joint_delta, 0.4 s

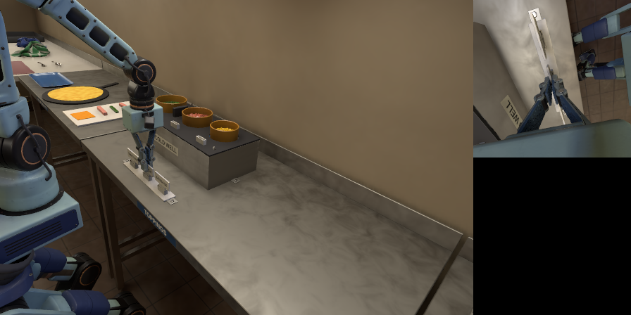R joints -27 -4 -43 135 -4 48 86, 315 -92 49, 0 0 -100, -99 17 0, 3. Torso joints 227. Base. Camera -158 -759 509, 72 51 -47, 61 -79 8

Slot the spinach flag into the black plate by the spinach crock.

R500450536451468591551497 B500500500
